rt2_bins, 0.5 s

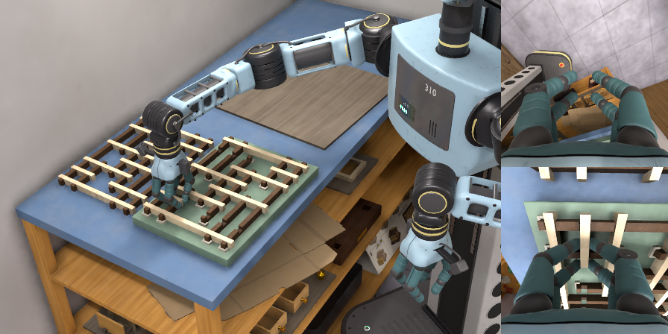R 619 -230 850, 0 0 -100, -85 -52 0, 5, tips 18 -10 130, 19 11 131, -19 10 131, -19 -11 130. L 342 331 944, 1 -1 -100, 100 6 1, 20, tips 19 18 131, 19 -18 131, -19 -18 131, -19 18 131. Base. Camera 956 1053 1911, -31 -74 -60, -90 42 -6

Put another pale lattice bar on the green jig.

0 128 128 122 128 128 128 255 128 113 136 128 152 145 128 152 145 128 105 144 128 128 128 128 128 128 210 128 128 128 128 128 128 128 128 128 128 128 128 128 128 128
